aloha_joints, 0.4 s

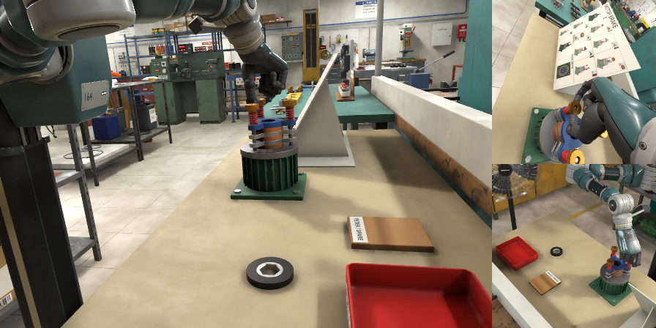R joints 99 47 -91 117 90 -57 15, 474 -14 166, -1 -1 -100, 53 85 -1, 9, tips 15 30 106, 19 64 107, 6 45 63, -10 43 56, -22 41 51. Torso joints 609. Base. Camera 484 -772 264, -6 96 -28, 100 5 -7
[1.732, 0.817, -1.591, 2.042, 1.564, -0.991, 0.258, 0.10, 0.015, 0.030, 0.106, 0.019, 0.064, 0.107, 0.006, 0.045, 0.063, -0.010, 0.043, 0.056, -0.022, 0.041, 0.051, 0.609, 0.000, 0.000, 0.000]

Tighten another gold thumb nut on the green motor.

[1.801, 0.709, -1.642, 2.182, 1.157, -1.293, 1.241, 0.00, 0.022, 0.053, 0.093, 0.023, 0.041, 0.094, 0.006, 0.044, 0.063, -0.010, 0.044, 0.056, -0.021, 0.041, 0.052, 0.610, 0.000, 0.000, 0.000]
